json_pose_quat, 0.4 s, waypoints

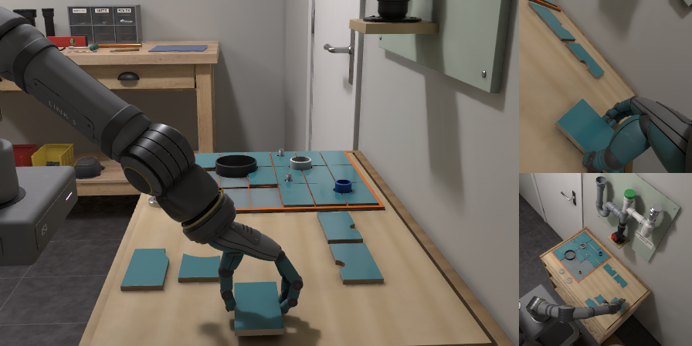R 513 -309 37, 1 0 -100, 100 0 1, 51, tips 13 8 104, 17 71 105, 3 72 105. Base. Camera 482 -928 406, 5 95 -31, 100 -6 0
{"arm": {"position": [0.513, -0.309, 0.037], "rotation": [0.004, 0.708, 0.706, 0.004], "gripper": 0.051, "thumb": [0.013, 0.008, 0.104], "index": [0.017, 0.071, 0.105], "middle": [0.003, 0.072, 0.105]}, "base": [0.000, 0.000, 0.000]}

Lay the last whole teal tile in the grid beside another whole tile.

{"arm": {"position": [0.520, -0.227, 0.081], "rotation": [0.005, 0.705, 0.709, 0.004], "gripper": 0.037, "thumb": [0.014, 0.026, 0.103], "index": [0.018, 0.061, 0.105], "middle": [0.003, 0.066, 0.104]}}
